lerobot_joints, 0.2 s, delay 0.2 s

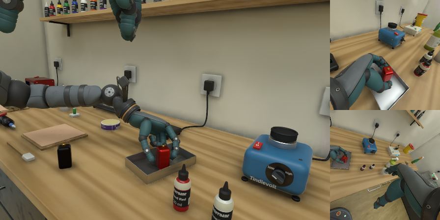R joints 127 12 -82 102 -89 98 -91, 380 46 309, 0 0 -100, 100 0 0, 96, tips 15 -12 123, 21 106 124, 4 106 125, -13 107 122, -28 104 102. L joints 15 56 -12 88 86 -45 22, 514 285 34, 16 -68 -72, -97 -23 -1, 43, tips 15 -18 124, 24 -76 125, 6 -76 125, -10 -40 61, -22 -40 54. Torso joints 762. Camera 448 -190 286, 14 95 -27, 99 -13 5
{"right_j1.pos": 126.6, "right_j2.pos": 12.5, "right_j3.pos": -82.3, "right_j4.pos": 101.8, "right_j5.pos": -88.8, "right_j6.pos": 97.6, "right_j7.pos": -90.6, "right_grip.pos": 100, "right_thumb_x.pos": 14.9, "right_thumb_y.pos": -12.0, "right_thumb_z.pos": 123.1, "right_index_x.pos": 21.1, "right_index_y.pos": 105.6, "right_index_z.pos": 124.2, "right_middle_x.pos": 3.9, "right_middle_y.pos": 106.3, "right_middle_z.pos": 125.3, "right_ring_x.pos": -12.6, "right_ring_y.pos": 106.7, "right_ring_z.pos": 121.6, "right_little_x.pos": -28.2, "right_little_y.pos": 104.3, "right_little_z.pos": 102.2, "left_j1.pos": 15.0, "left_j2.pos": 56.1, "left_j3.pos": -12.0, "left_j4.pos": 87.9, "left_j5.pos": 86.0, "left_j6.pos": -44.7, "left_j7.pos": 22.0, "left_grip.pos": 45, "left_thumb_x.pos": 15.2, "left_thumb_y.pos": -17.8, "left_thumb_z.pos": 123.7, "left_index_x.pos": 23.8, "left_index_y.pos": -75.7, "left_index_z.pos": 125.0, "left_middle_x.pos": 6.2, "left_middle_y.pos": -76.1, "left_middle_z.pos": 125.0, "left_ring_x.pos": -9.9, "left_ring_y.pos": -40.2, "left_ring_z.pos": 60.9, "left_little_x.pos": -21.9, "left_little_y.pos": -39.7, "left_little_z.pos": 54.3, "t1.pos": 762.2}

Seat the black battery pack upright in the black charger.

{"right_j1.pos": 126.6, "right_j2.pos": 12.5, "right_j3.pos": -82.3, "right_j4.pos": 101.8, "right_j5.pos": -88.8, "right_j6.pos": 97.6, "right_j7.pos": -90.6, "right_grip.pos": 100, "right_thumb_x.pos": 14.9, "right_thumb_y.pos": -12.0, "right_thumb_z.pos": 123.1, "right_index_x.pos": 21.1, "right_index_y.pos": 105.6, "right_index_z.pos": 124.3, "right_middle_x.pos": 3.9, "right_middle_y.pos": 106.3, "right_middle_z.pos": 125.3, "right_ring_x.pos": -12.6, "right_ring_y.pos": 106.7, "right_ring_z.pos": 121.6, "right_little_x.pos": -28.2, "right_little_y.pos": 104.3, "right_little_z.pos": 102.2, "left_j1.pos": 17.9, "left_j2.pos": 60.1, "left_j3.pos": -10.8, "left_j4.pos": 92.4, "left_j5.pos": 85.6, "left_j6.pos": -48.7, "left_j7.pos": 28.7, "left_grip.pos": 54, "left_thumb_x.pos": 15.2, "left_thumb_y.pos": -13.8, "left_thumb_z.pos": 123.7, "left_index_x.pos": 23.8, "left_index_y.pos": -80.7, "left_index_z.pos": 125.0, "left_middle_x.pos": 6.2, "left_middle_y.pos": -80.1, "left_middle_z.pos": 125.0, "left_ring_x.pos": -9.9, "left_ring_y.pos": -40.2, "left_ring_z.pos": 63.4, "left_little_x.pos": -21.6, "left_little_y.pos": -39.2, "left_little_z.pos": 59.2, "t1.pos": 762.2}
